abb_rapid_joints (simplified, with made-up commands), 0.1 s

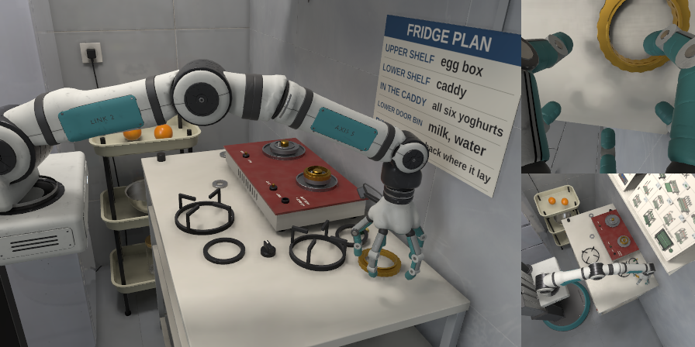R joints 15 69 44 0 67 28, 771 -183 64, 0 0 -100, 74 -68 0, 109, tips 0 -63 147, 60 -19 147, 37 51 147, -37 50 147, -59 -19 147. Torso joints 697. Base. Camera 239 -820 626, 31 85 -42, 94 -33 2
MoveAbsJ [14.5,68.6,44.0,0.2,67.1,27.9], v10, fine, tool0;
g_MoveTo 108.9;
Set_thumb [0.0,-62.6,146.9];
Set_index [59.7,-19.5,146.6];
Set_middle [36.7,50.6,146.7];
Set_ring [-36.6,50.4,146.6];
Set_little [-59.4,-19.4,146.8];
Set_torso [696.7];
Set_base [0.0,0.0,0.0];

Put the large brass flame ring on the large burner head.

MoveAbsJ [11.1,71.1,38.4,0.2,70.3,34.3], v300, fine, tool0;
g_MoveTo 109.9;
Set_thumb [0.0,-63.3,146.9];
Set_index [60.2,-19.8,146.6];
Set_middle [37.1,51.0,146.7];
Set_ring [-37.0,50.7,146.6];
Set_little [-59.9,-19.7,146.8];
Set_base [0.0,0.1,0.0];
